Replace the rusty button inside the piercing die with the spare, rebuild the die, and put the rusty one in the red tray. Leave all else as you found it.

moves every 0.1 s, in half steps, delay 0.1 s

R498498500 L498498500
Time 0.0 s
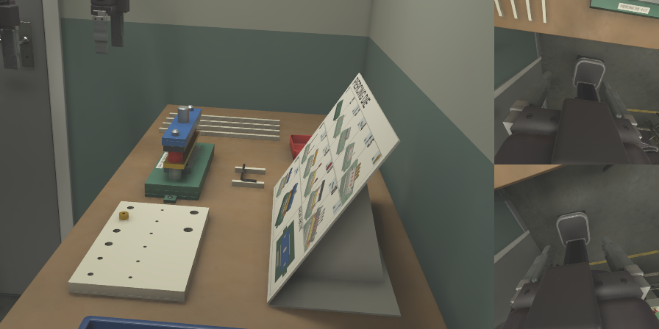C521 R390560504501600500487500401094e333465492 L424560582501600500488500401094e363470582

B503500500
B512501500
B523501500
B534502500
B544502499
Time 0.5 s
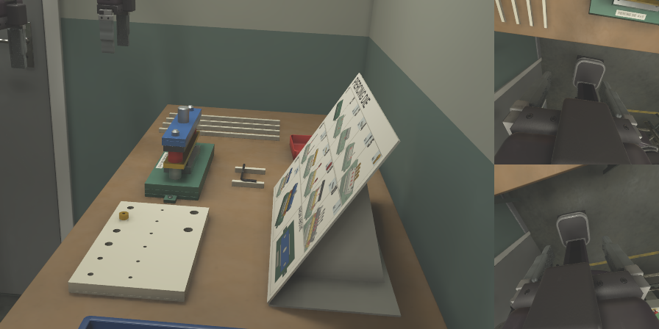C521 R396559504501600500487500401094e338465491 L430559581501600500488500401094e368470582

B552503499
B558503499
B561503499
B562504500
B562504500
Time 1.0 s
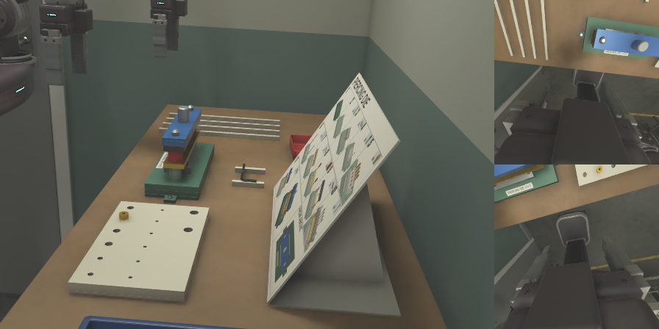C521 R431560501500600500487500401094e373465489 L465560578500600500487500401094e404470579

B559503499
B554503499
B546502499
B537502500
B527501500
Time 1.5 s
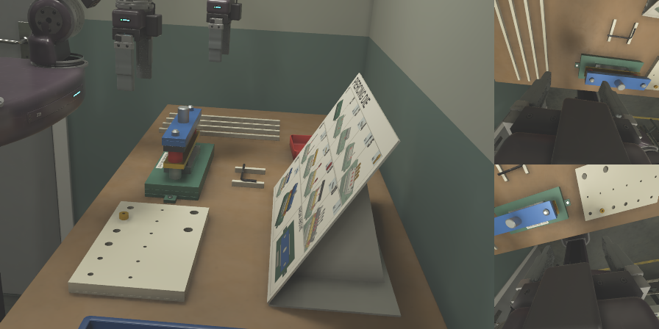C521 R457560499500600500487500401094e396465487 L491560576500600500487500401094e428470577

B516501500
R494498500
hold
hold
hold
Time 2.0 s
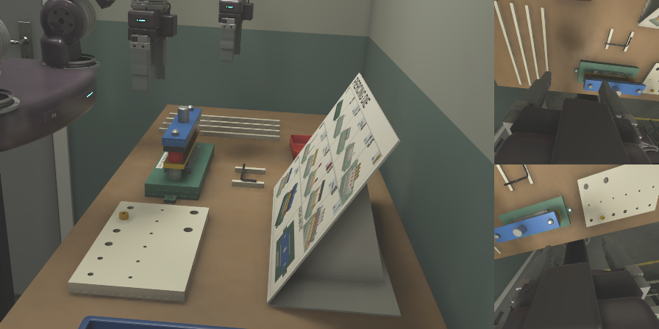C521 R462560499501600500487500401094e404465486 L496560576501600500487500401094e435470576

hold
hold
hold
hold
R496498496500492500460 L492498494500506500474
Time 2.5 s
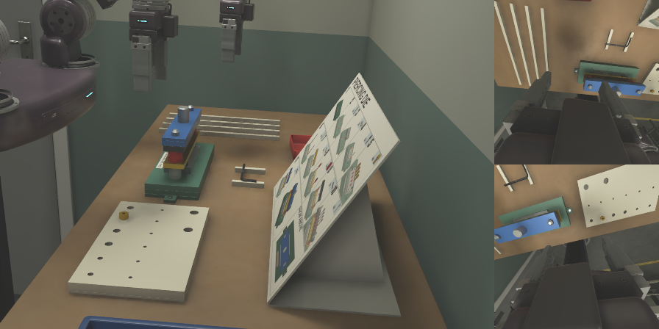C521 R462560498500600500487500401094e404465486 L497560576500600500487500401094e436470576

R498498490500482500460 L489498486500516500500
R501500484500468500471 L483498473500530500500
R499500478500454500500 L474498463500544500500
R497498472500444500500 L468498455500554500500
R497498470500438500500 L464498450500558500500
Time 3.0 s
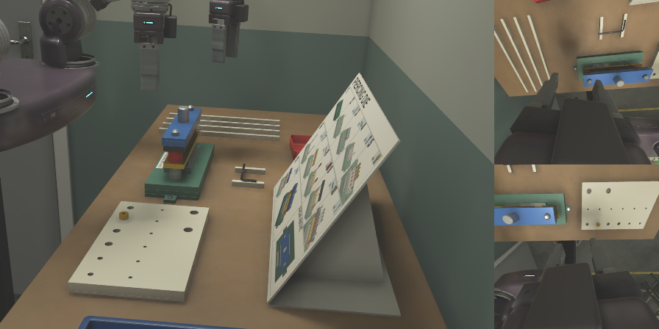C521 R462560495500600500516500401050e405465486 L492560569501600500461501408068e433469574

R497498470500436500500 L464498448500560500500
R499498470500436500500 L466498449498562502500
R499498470500438498500 L464498448498560502500
R499500470500438498500 L464500448500560500500
R497504470498436500500 L464504448500560500500
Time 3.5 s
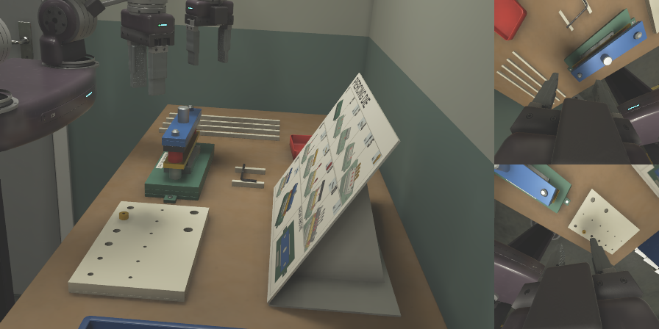C521 R463560486500600501569500428050e404465484 L483560555501600501417501444068e427467570

R497510470498436500500 L464510448498560502500
R499530470500436500500 L464526448498560502500
R499554472500438500500 L466544453498558502500
R499580476498450500500 L476562463498546500500
R499598482498464498500 L483570477498530500500
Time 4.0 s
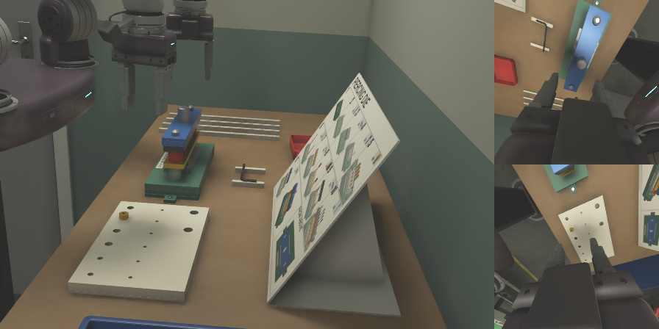C521 R463569478500600500598500479050e409467482 L474568541500600500400500496068e425467566

R498598490500478498500 L490556490500514500500
R496588496500488498500 L496536496500504500500
R496564500 L498516500
R496538502
R496516502
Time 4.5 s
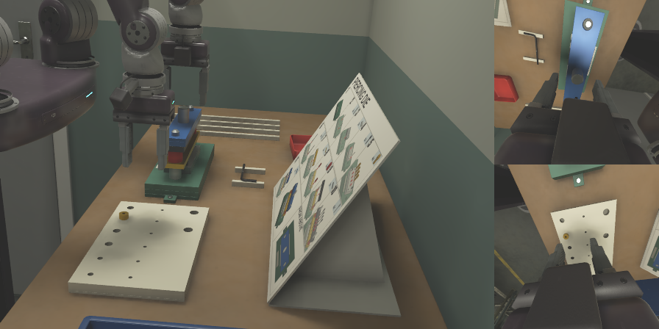C521 R463593476500600500600500494050e426476479 L473579539500600500400500506068e431471561

hold
hold
hold
hold
hold
hold
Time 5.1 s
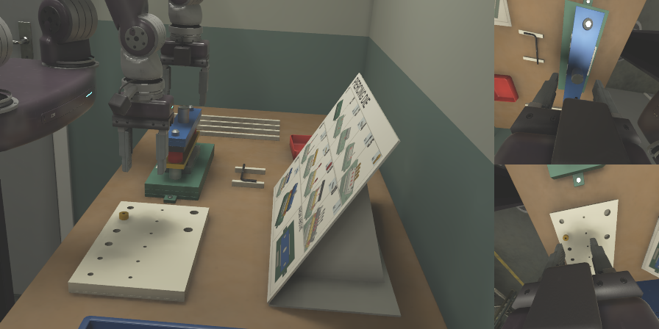C521 R463593476500600500600500494050e426476479 L473579539500600500400500506068e431471561

hold
hold
R498498502 L496498502
hold
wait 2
L498512500
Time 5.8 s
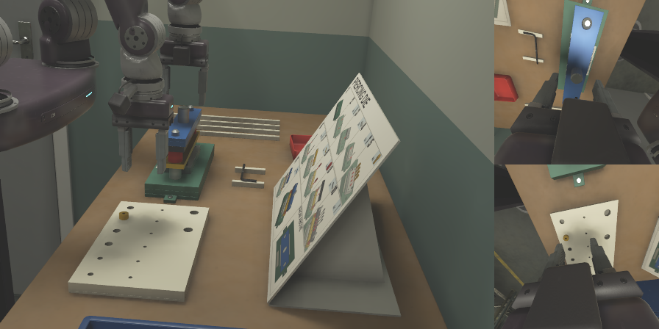C521 R463593476500600500600500494050e426476479 L473579539500600500400500506068e431471561

L496528500
L496546500498500500500
L496558500
L498550500
L498534500
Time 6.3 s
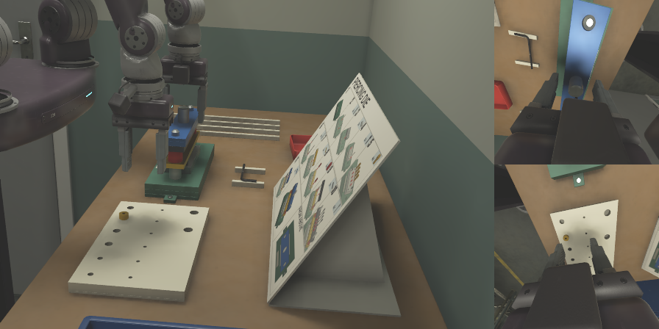C521 R463593476500600500600500494050e426476479 L473591539500600500400500506068e439476557

L496516500
hold
L498498502
hold
L500500500500500500460
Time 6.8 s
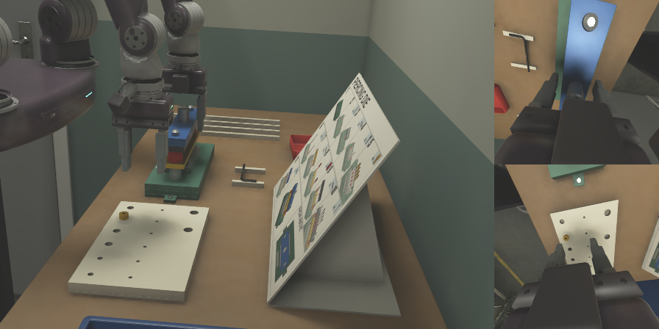C521 R463593476500600500600500494050e426476479 L472593539500600499400500506068e440477556

L498500500500500500460
L498498502500500500460
L496498502500500500490
L498494502500500500490
L498486502500500500490
L498468500
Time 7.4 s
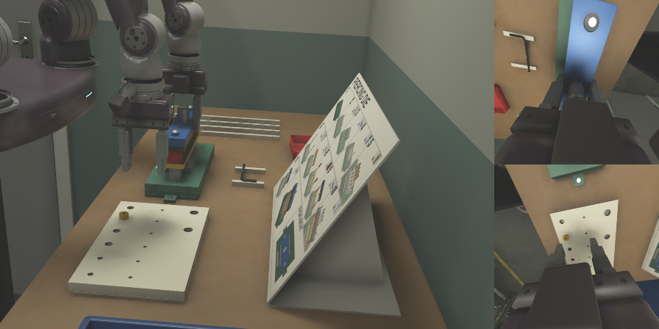C521 R463593476500600500600500494050e426476479 L473593539500600500400500506048e440477556

L498448500
L503444522
L512452559
L520470589
L524486603
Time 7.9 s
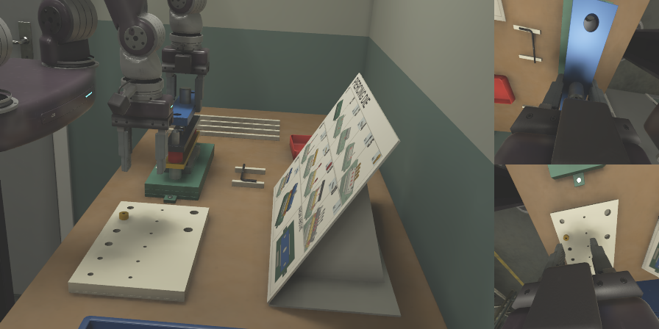C521 R463593476500600500600500494050e426476479 L474583544500600499400500506048e434472563

L525494607
R498498500 L525496607
L524496605
L522498605
L523498607
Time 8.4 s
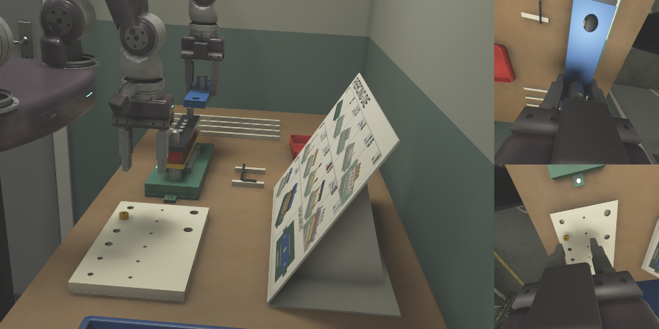C521 R463593476500600500600500494050e426476479 L481581576500600499400500506048e437472578

L525496607
L525496607
L524498605
L524508603
L524520601
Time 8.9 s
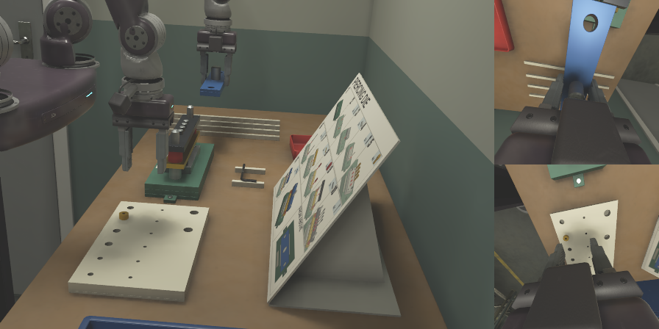C521 R463593476500600500600500494050e426476479 L488582602499600499400500506048e441475589

L522540593
L517562579
L512580557
L507592534
L501592516
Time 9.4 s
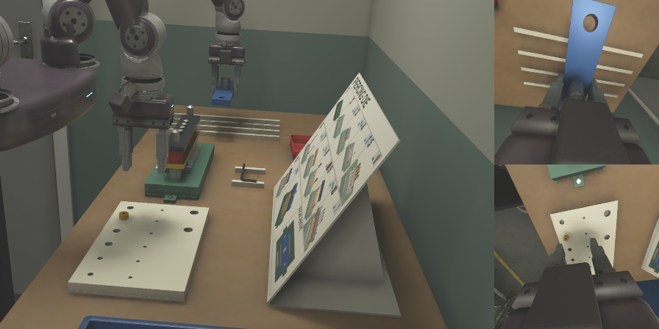C521 R463593476500600500600500494050e426476479 L493599626499600499400499506048e454491605

L498580504500500498500
L498558498
L498536498
L496516498
hold
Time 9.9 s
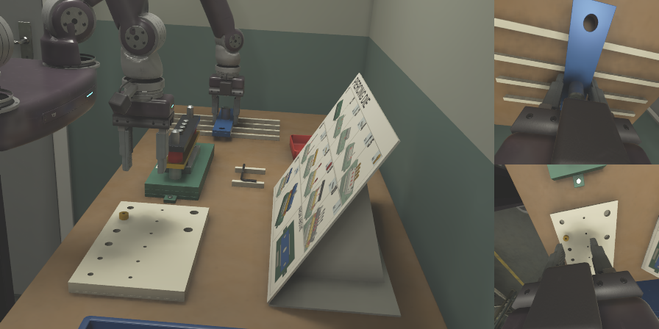C521 R463593476500600500600500494050e426476479 L494616627500600499400500506048e460501609

hold
L496510498500500500516
hold
hold
hold
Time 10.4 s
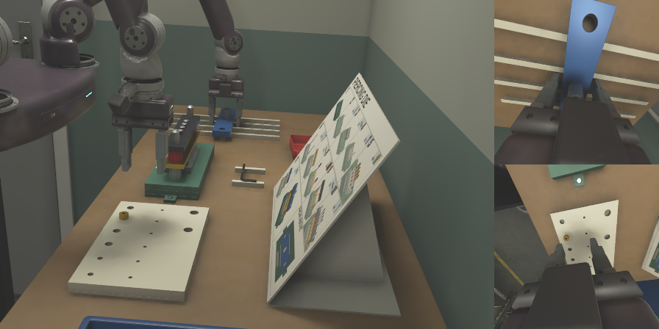C521 R463593476500600500600500494050e426476479 L494617627500600499400500506064e460502609

L498496498
L498484498
L498470498500500500494
L498448498
L498426496
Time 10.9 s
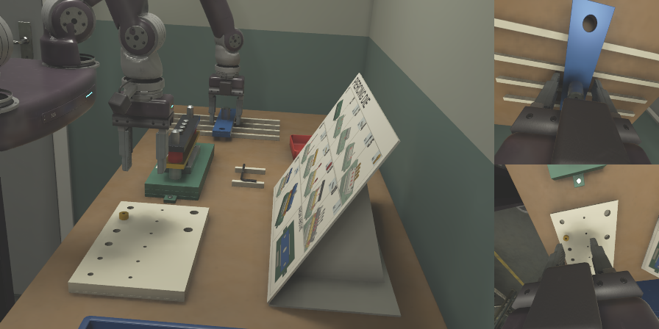C521 R463593476500600500600500494050e426476479 L494615627500600499400500506057e459500609

L495412484
L491406468
L486414447
L481428431
L477444417
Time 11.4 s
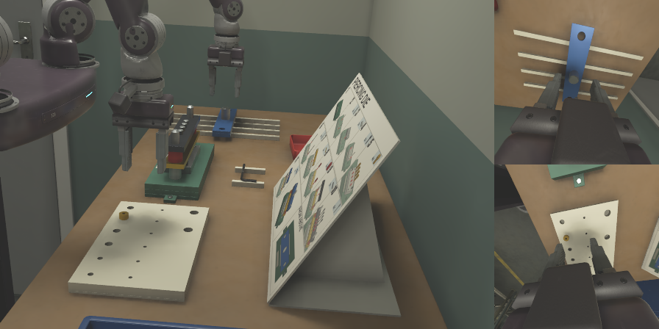C521 R463593476500600500600500494050e426476479 L492591619500600500400500506058e447482597

L476460409
L474474403
L474484399
L472490399
L472496399
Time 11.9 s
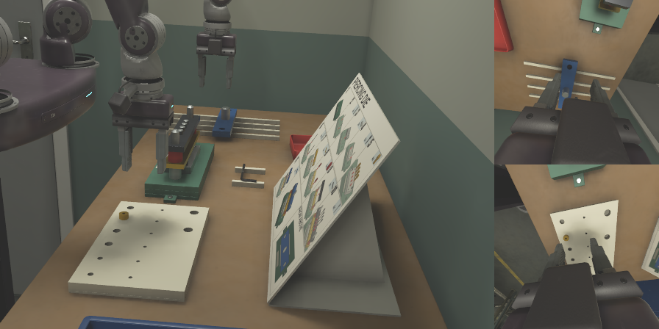C521 R463593476500600500600500494050e426476479 L486583593500600500400500506058e439474583

Re498500500 L472498399e490486456
L472498399
L472498399
L472500399
L474498399498502500500
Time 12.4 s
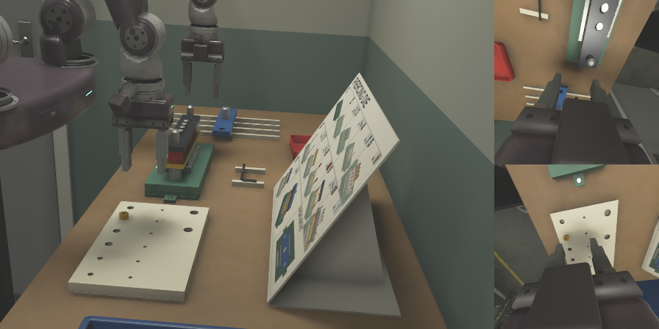C521 R463593476500600500600500494050e426476479 L480583569500600500400500506058e436471573

L474500401
L474502409498500502500
L477504419
L484506443
L489508468498500500500
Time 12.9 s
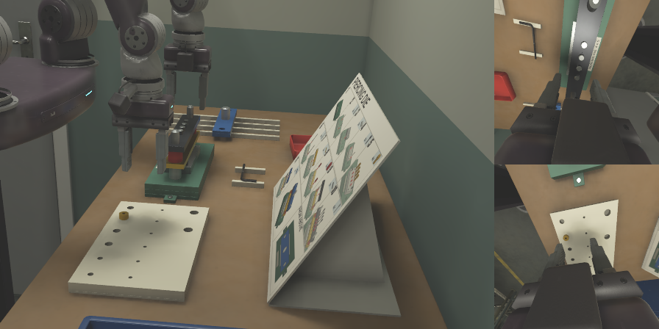C521 R463593476500600500600500494050e426476479 L474583543500600501400500507058e434472561

L495506486
hold
L498498500
hold
hold
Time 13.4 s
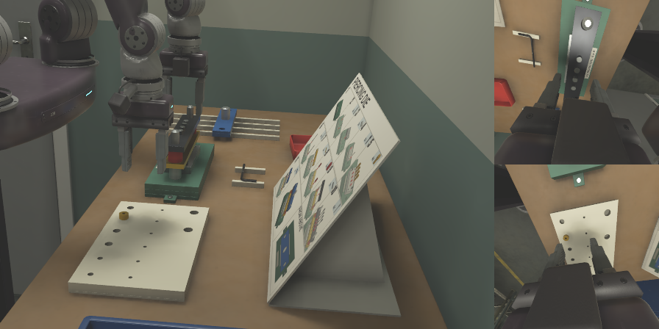C521 R463593476500600500600500494050e426476479 L473584539500600500400500507058e435473559

hold
hold
L498512502
L498526502
L500544500
L500558500
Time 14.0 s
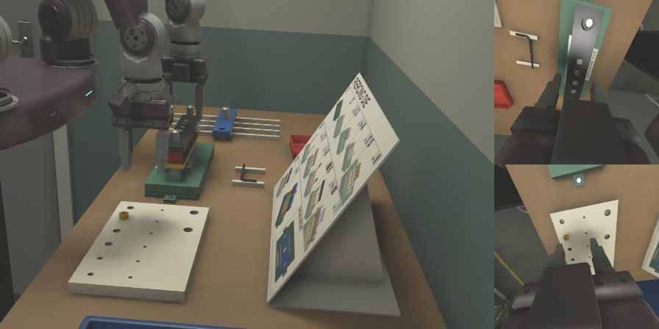C521 R463593476500600500600500494050e426476479 L473589539500600500400500507058e437474558

L498550500
L496534502
L496516502
hold
hold
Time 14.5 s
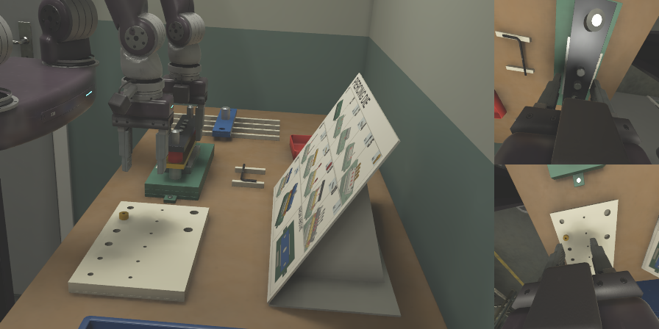C521 R463593476500600500600500494050e426476479 L473599539500600500400500507058e444480554

L500498500500500500460
L500498500500500500460
L498498500500500500460
L498498502500500498490
L498496502500500500490
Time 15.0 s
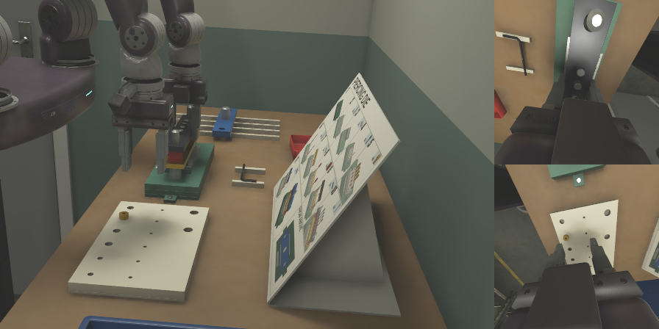C521 R463593476500600500600500494050e426476479 L473599539500600500400500507042e444480554

L498488500500500500490
L500472500
L500442500
L498420504
L497408526
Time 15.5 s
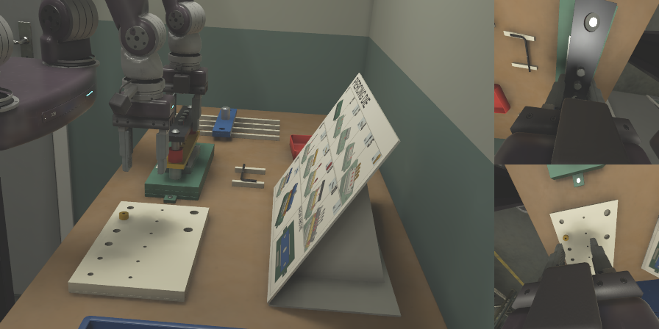C521 R463593476500600500600500494050e426476479 L473591539500600500400500506042e440477556

L498418552
L499448576
L500476596
L500490604
L500492604
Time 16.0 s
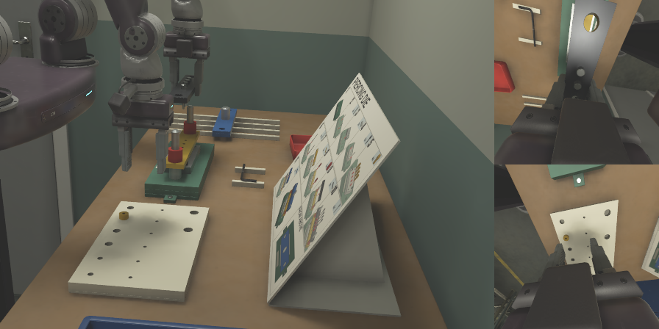C521 R463593476500600500600500494050e426476479 L473578557500600499400500507042e429469568

L498494604
L496494604
L496494604
L498492604
L498492604
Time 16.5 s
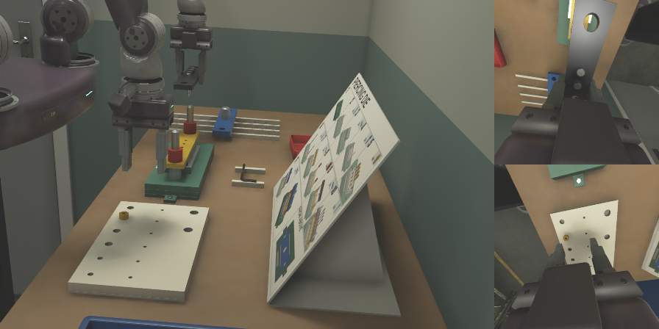C521 R463593476500600500600500494050e426476479 L473578586500600499400500507042e427468579

L498494604
L498498604
L498506602
L498520596
L498538590
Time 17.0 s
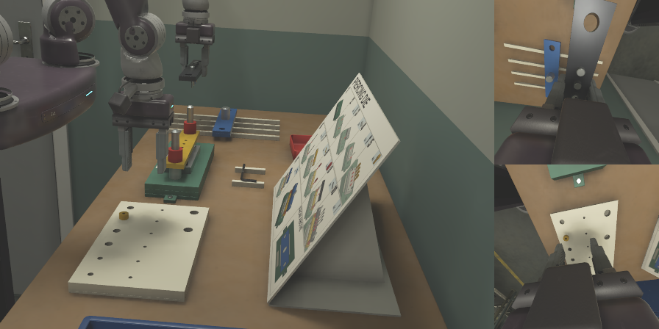C521 R463593476500600500600500494050e426476479 L472580614500600499400500507042e431470591

L497558572
L498574554
L497586532
L497588514500498498500
L496578502
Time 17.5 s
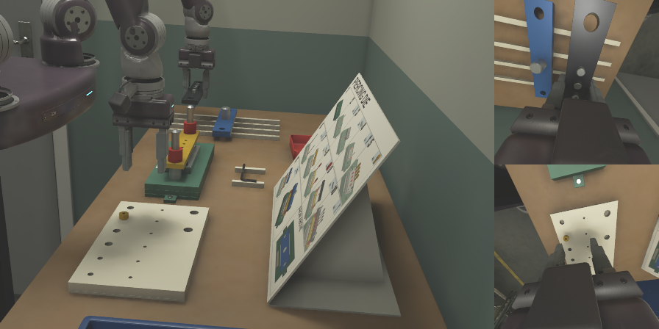C521 R463593476500600500600500494050e426476479 L472601629500600500400500506042e442483607

L496562498
L498546498
L496534498
L498522498
L498514498
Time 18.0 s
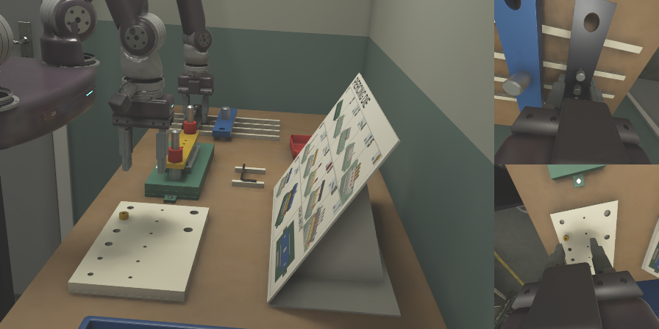C521 R463593476500600500600500494050e426476479 L472617630500600500400500506042e450495613

Le514506509
L498496498500502500500
L496496498
hold
hold
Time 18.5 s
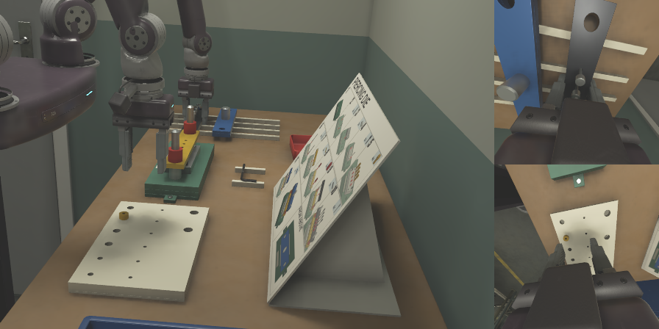C521 R463593476500600500600500494050e426476479 L472619630500600500400500506042e452497615

L498500498500500500516
hold
hold
hold
hold
L496488500
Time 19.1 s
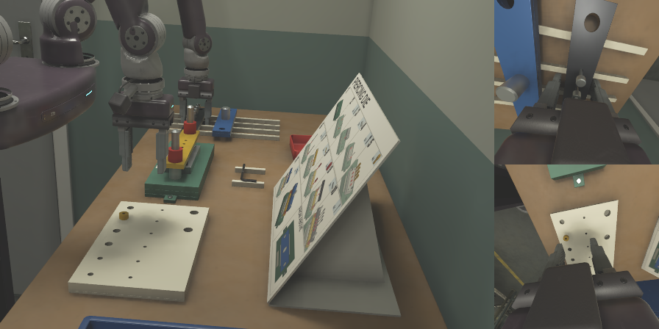C521 R463593476500600500600500494050e426476479 L472619630500600500400500506058e452497615

L496474500
L498450498
L498426496
L499408484
L499402470
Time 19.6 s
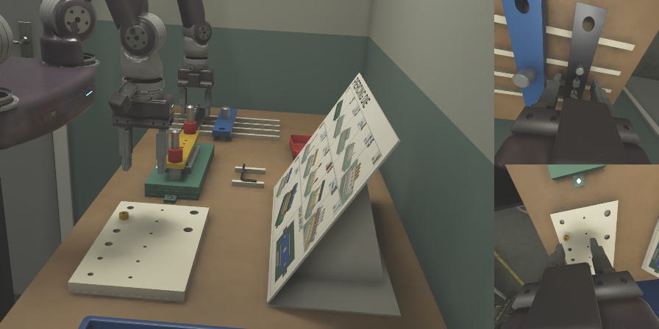C521 R463593476500600500600500494050e426476479 L472607629500600500400500506058e445486609

L498408448
L499420428
L498438414
L498454402
L498470394
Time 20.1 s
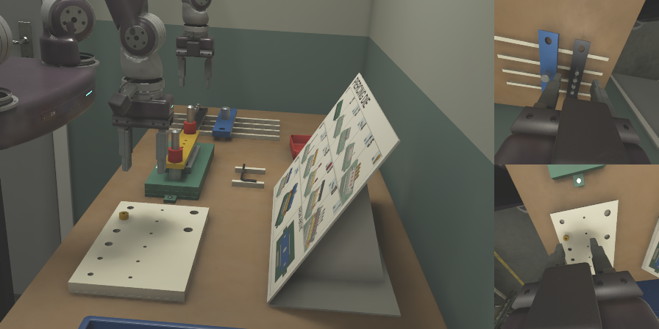C521 R463593476500600500600500494050e426476479 L472587614501600501400501506058e436474595

L499482392
L499490392
L497496390
L497498390
L499498390498500500500
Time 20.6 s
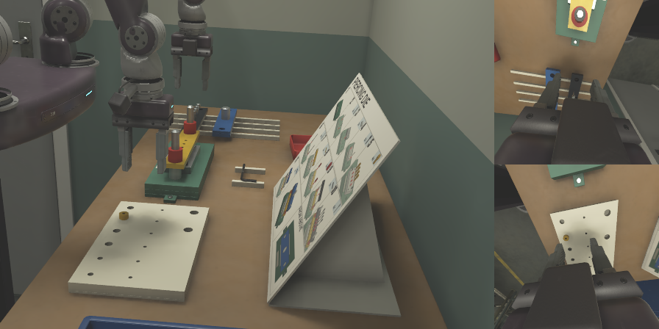C521 R463593476500600500600500494050e426476479 L472583585500600501400500506058e431470580

L499498390
L499498390
L499504390
L499510392
L496526406
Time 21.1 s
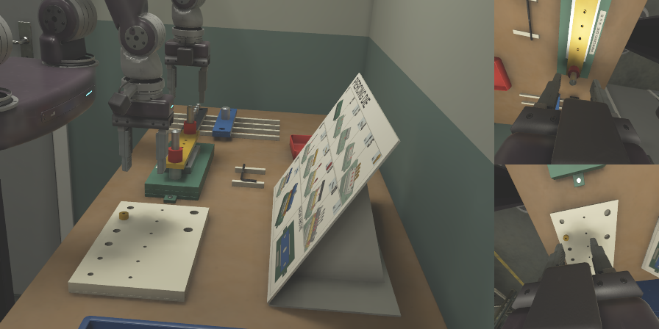C521 R463593476500600500600500494050e426476479 L473583556500600501400500506058e432470567

L497546426
L498550454
L497540480
L496522494
hold
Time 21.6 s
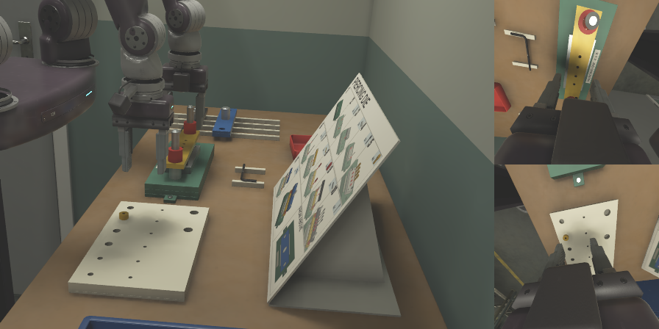C521 R463593476500600500600500494050e426476479 L473593539500600500400500506058e440477556

hold
hold
hold
hold
hold
L500512502
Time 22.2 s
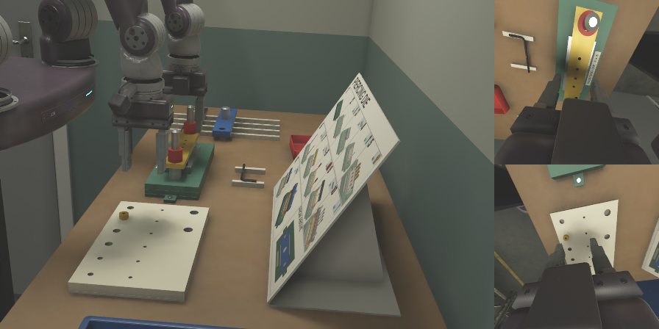C521 R463593476500600500600500494050e426476479 L473594539500600500400500506058e440478556

L500526502
L500542500
L498554500502500500500
L498548502
L498532502
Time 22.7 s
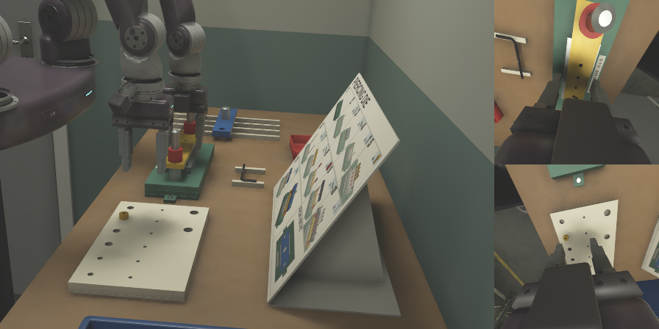C521 R463593476500600500600500494050e426476479 L473605539499600501400499506058e446484553

L496514502
hold
L498498500
hold
L500500500500500500460
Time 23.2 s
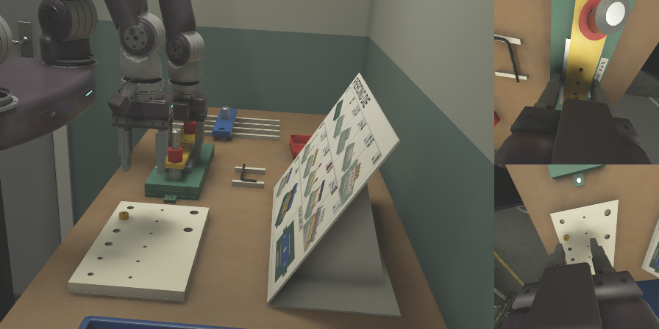C521 R463593476500600500600500494050e426476479 L473608539500600500400500506058e449487551

L498500502500500500460
L498498502500500500460
L498498500498500500490
L498490500498500500490
L498480500500500500490
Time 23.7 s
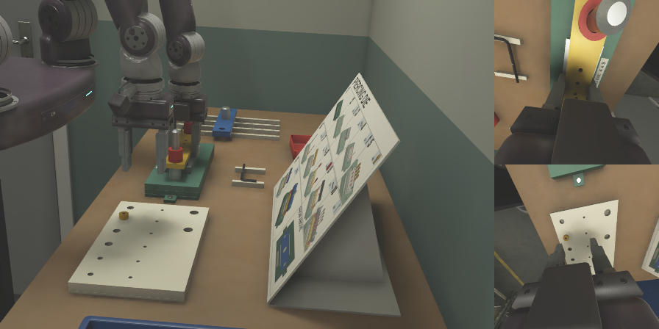C521 R463593476500600500600500494050e426476479 L473608539500600500400500506042e449487551

R500498506 L500456500
R501500516 L500432500
R507502532 L500412500
R514506553 L500406500
R519508573 L501420522
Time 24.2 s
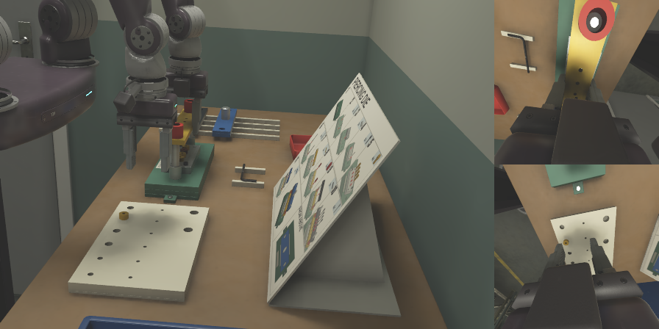C521 R464594481500600500600500493050e427477481 L473593539500600501400500506042e441478556

R522510585500500500500 L504442556
R522510593 L504464586
R518510597 L506482600500500500500
R514510597 L505492606
R508508596 L504494606
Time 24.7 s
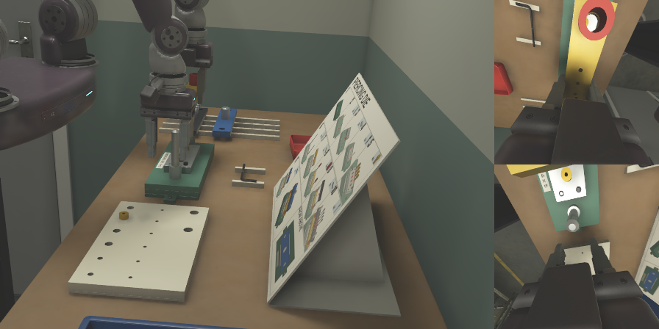C521 R470597505500600499600500493050e432481494 L474583558500600499400500507042e433471567

R506508596 L504494604
R506508596 L506492604
R504508590 L506494604
R503506580 L506494604
R501504562 L504494600
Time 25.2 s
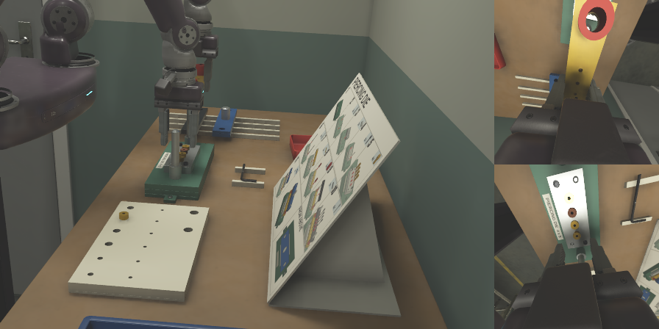C521 R472599533500600499600500493050e435487511 L476583590499600499400499507042e434471582

R502502540 L504494592
R499502520 L503494572
R498500506 L502492548
L499492526
hold
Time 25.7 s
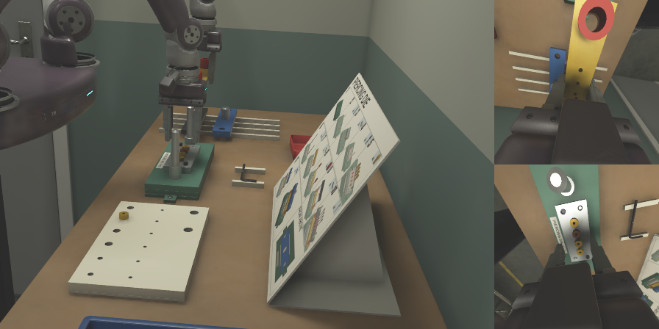C521 R473600539500600500600500493050e435489514 L477582607499600500400499507042e435472590

R496498498500500500500 L498494500
hold
hold
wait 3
R498498496 L496492496
hold
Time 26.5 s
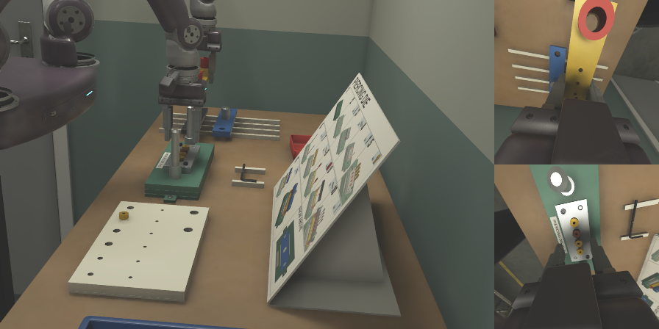C521 R472600539500600500600500494050e435489514 L477583608499600501400499506042e435473590

hold
hold
R498504504500500500484 L498494498
R499510512
R501522516
R501530514
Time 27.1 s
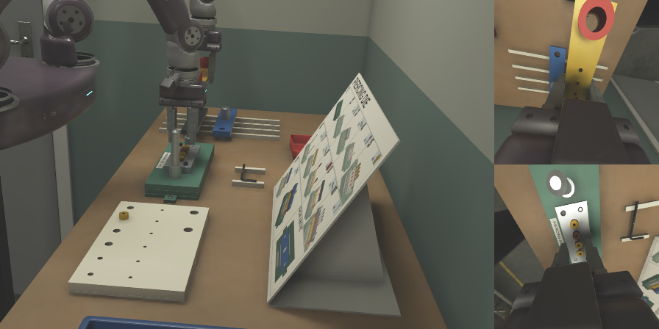C521 R473601540500600500600500493034e436490515 L477582607499600501400499506042e435473590

R502528506
R498522500
hold
R498502498
R498498498
